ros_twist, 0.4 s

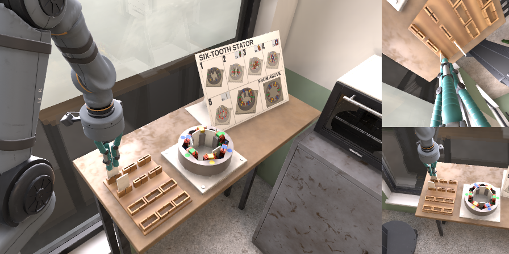R 477 103 91, 0 1 -100, -30 -95 -1, 7. Base. Camera 125 -336 727, 65 35 -67, 52 -85 6

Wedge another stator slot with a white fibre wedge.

twist: {linear: {x: 0.002, y: -0.002, z: 0.096}, angular: {x: 0.00, y: 0.00, z: 0.02}}
gripper: {position: 0.000}
cmd_vel: {linear: {x: 0.000, y: 0.000}, angular: {z: 0.000}}
